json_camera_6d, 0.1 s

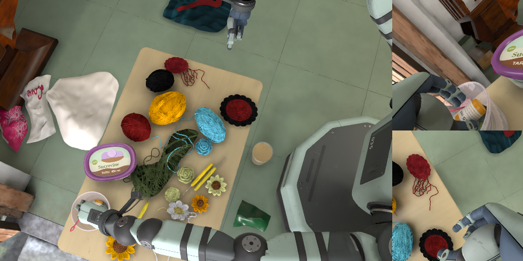R 96 -245 1074, -17 95 26, 7 -25 97, 20, tips 13 17 104, 13 62 105, 6 36 62, -8 34 55. L -286 216 1041, -22 11 97, 93 31 18, 30, tips 11 -16 104, 18 -58 105, 5 -58 105, -8 -37 47. Camera 1424, 0 -31 -95
{"right": {"position": [0.096, -0.245, 1.074], "rotation": [-0.983, -0.180, 0.026, 0.071, -0.248, 0.966], "gripper": 0.020, "thumb": [0.013, 0.017, 0.104], "index": [0.013, 0.062, 0.105], "middle": [0.006, 0.036, 0.062], "ring": [-0.008, 0.034, 0.055]}, "left": {"position": [-0.286, 0.216, 1.041], "rotation": [0.279, -0.945, 0.170, 0.935, 0.308, 0.177], "gripper": 0.030, "thumb": [0.011, -0.016, 0.104], "index": [0.018, -0.058, 0.105], "middle": [0.005, -0.058, 0.105], "ring": [-0.008, -0.037, 0.047]}}

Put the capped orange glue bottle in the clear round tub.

{"right": {"position": [0.096, -0.245, 1.074], "rotation": [-0.983, -0.181, 0.026, 0.071, -0.248, 0.966], "gripper": 0.020, "thumb": [0.013, 0.016, 0.104], "index": [0.013, 0.062, 0.106], "middle": [0.006, 0.036, 0.062], "ring": [-0.008, 0.034, 0.056]}, "left": {"position": [-0.287, 0.208, 1.019], "rotation": [0.279, -0.945, 0.170, 0.934, 0.308, 0.179], "gripper": 0.027, "thumb": [0.011, -0.018, 0.104], "index": [0.019, -0.058, 0.105], "middle": [0.005, -0.058, 0.105], "ring": [-0.008, -0.036, 0.050]}}
